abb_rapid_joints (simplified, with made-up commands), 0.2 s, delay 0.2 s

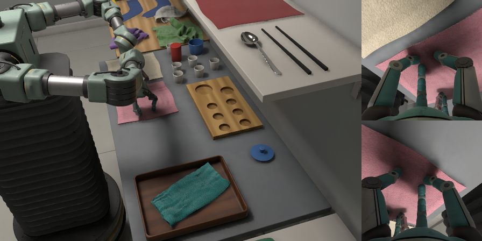R joints 86 24 -103 105 -125 91 55, 452 -71 17, 0 0 -100, -100 -1 0, 34, tips 0 -52 147, 10 6 147, -10 6 147. L joints 86 27 -104 107 -125 91 55, 452 92 17, 1 0 -100, 100 1 1, 25, tips 0 37 147, 11 -6 147, -10 -6 147. Torso joints 329. Base. Camera 389 -1199 899, 15 75 -65, 97 -25 -6
T_ROB_R: MoveAbsJ [86.2,23.6,-103.4,105.2,-124.7,91.2,55.4], v10, fine, tool0;
T_ROB_R: g_MoveTo 34.5;
T_ROB_R: Set_thumb [0.0,-52.3,146.8];
T_ROB_R: Set_index [10.5,5.5,146.9];
T_ROB_R: Set_middle [-10.0,5.7,146.7];
T_ROB_L: MoveAbsJ [86.3,26.5,-103.6,106.9,-125.4,91.2,55.4], v10, fine, tool0;
T_ROB_L: g_MoveTo 25.0;
T_ROB_L: Set_thumb [0.0,37.2,147.2];
T_ROB_L: Set_index [10.9,-6.2,146.8];
T_ROB_L: Set_middle [-10.1,-6.0,146.6];
Set_torso [329.2];
Set_base [0.0,0.0,0.0];

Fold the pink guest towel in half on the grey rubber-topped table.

T_ROB_R: MoveAbsJ [85.9,23.5,-103.5,104.9,-124.8,91.0,55.2], v10, fine, tool0;
T_ROB_R: g_MoveTo 34.3;
T_ROB_R: Set_thumb [0.0,-52.0,146.8];
T_ROB_R: Set_index [10.3,5.7,147.0];
T_ROB_R: Set_middle [-9.9,5.4,147.0];
T_ROB_L: MoveAbsJ [86.1,26.5,-103.7,106.7,-125.4,91.0,55.3], v10, fine, tool0;
T_ROB_L: g_MoveTo 23.0;
T_ROB_L: Set_thumb [0.0,34.4,146.9];
T_ROB_L: Set_index [10.3,-5.5,147.0];
T_ROB_L: Set_middle [-10.6,-5.6,146.7];
